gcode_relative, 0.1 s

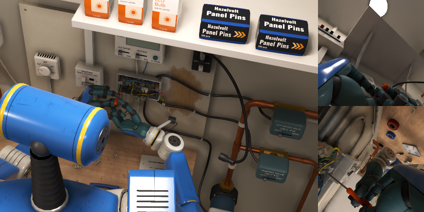R 593 -83 304, 30 53 79, 14 80 -59, 5, tips 15 32 125, 16 61 125, 6 43 74. L 616 -78 308, 0 -100 10, -1 -10 -100, 0, tips 16 -37 124, 16 -55 125, 6 -45 63. Camera -590 -215 1515, 70 0 -71, 6 -100 6

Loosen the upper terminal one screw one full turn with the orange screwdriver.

T1 G91 G1 X0.0 Y0.0 Z0.0 A0.0 B0.0 C0.0 S0.0
T2 G91 G1 X0.0 Y0.0 Z0.0 A0.0 B0.0 C0.0 S0.1
